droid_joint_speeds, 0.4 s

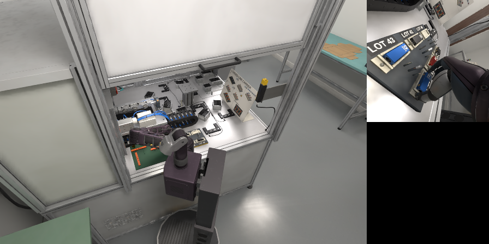R joints 88 0 121 118 -114 -38 43, 181 -431 41, -16 20 -97, -80 -60 1, 38, tips 13 5 104, 12 74 105, 5 36 62, -8 33 54, -18 34 49. Torso joints 712. Base. Camera -116 544 1252, 19 -70 -69, -96 -27 0

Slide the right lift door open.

[0.05, -0.01, -0.05, 0.05, -0.03, -0.02, -0.04, 0.53, 0.000, 0.000, 0.000, 0.000, 0.000, 0.000, 0.000, 0.000, 0.000, 0.000, -0.003, 0.001, -0.001, -0.002, 0.003, 0.000, 0.000, 0.000, 0.000]
